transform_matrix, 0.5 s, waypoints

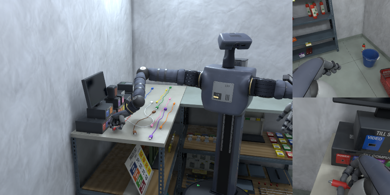R 559 -476 19, 50 8 -86, 16 -99 0, 2, tips 18 34 106, 18 57 108, 7 44 68, -9 40 60, -21 40 54. L 400 361 200, 17 -47 -86, -94 -34 0, 96, tips 15 12 123, 21 -106 124, 4 -106 125, -13 -107 122, -28 -104 102. Base. Camera 1603 471 636, -79 -54 -29, -57 82 0
right matrix: 0.854 0.158 0.496 0.559 0.138 -0.987 0.077 -0.476 0.502 0.003 -0.865 0.019; gripper: 0.002; thumb: 0.018 0.034 0.106; index: 0.018 0.057 0.108; middle: 0.007 0.044 0.068; ring: -0.009 0.040 0.060; little: -0.021 0.040 0.054
left matrix: 0.298 -0.939 0.173 0.400 -0.812 -0.345 -0.472 0.361 0.503 0.000 -0.864 0.200; gripper: 0.096; thumb: 0.015 0.012 0.123; index: 0.021 -0.106 0.124; middle: 0.004 -0.106 0.125; ring: -0.013 -0.107 0.122; little: -0.028 -0.104 0.102
base: 0.000 0.000 0.000

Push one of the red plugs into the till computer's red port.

right matrix: 0.848 -0.206 0.488 0.552 -0.179 -0.979 -0.102 -0.457 0.498 -0.001 -0.867 0.039; gripper: 0.000; thumb: 0.018 0.038 0.104; index: 0.020 0.052 0.105; middle: 0.007 0.045 0.063; ring: -0.010 0.042 0.057; little: -0.021 0.041 0.051
left matrix: 0.298 -0.939 0.173 0.400 -0.811 -0.344 -0.472 0.361 0.503 0.000 -0.864 0.200
